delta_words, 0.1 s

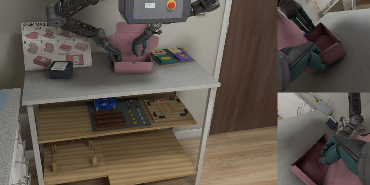R 32 727 1880, 1 100 1, -96 1 -29, 16, tips 15 31 125, 21 61 126, 4 62 125, -13 61 122. L -127 808 1891, 0 100 1, -99 0 -10, 4, tips 15 -35 124, 21 -54 126, 4 -55 125, -12 -54 122. Base. Camera 1732, 2 47 88, 100 -4 0

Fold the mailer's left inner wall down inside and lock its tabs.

R left 52 up 3 near 23 tipaway 1 ccw 5 close 9t500505500i500493500m500495500r500494500 L down 5 near 1 tipaway 0 close 4t501482494i499511495m500503498r501505498 B500500500
